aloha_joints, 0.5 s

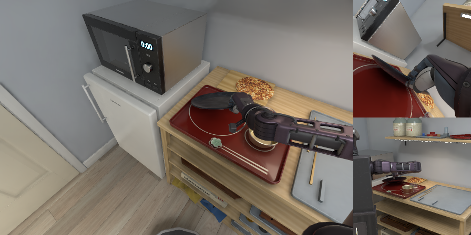R joints 68 78 -92 122 -7 -46 96, 523 -296 954, 55 -3 -83, 83 -3 55, 0, tips 10 27 104, 17 37 104, 4 40 103, -11 39 102, -23 40 92. Torso joints 661. Base. Head -10 48. Camera 128 -17 1380, 65 -11 -75, -17 -98 0
[1.188, 1.366, -1.613, 2.123, -0.118, -0.798, 1.668, 0.00, 0.010, 0.027, 0.104, 0.017, 0.037, 0.104, 0.004, 0.040, 0.103, -0.011, 0.039, 0.102, -0.023, 0.040, 0.092, 0.661, 0.000, 0.000, 0.000, -0.175, 0.846]

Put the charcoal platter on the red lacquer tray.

[1.039, 1.338, -1.719, 2.089, -0.503, -0.864, 1.978, 0.00, 0.014, 0.063, 0.084, 0.015, 0.018, 0.092, 0.004, 0.037, 0.102, -0.008, 0.030, 0.097, -0.022, 0.038, 0.091, 0.662, 0.000, 0.000, 0.000, -0.175, 0.846]
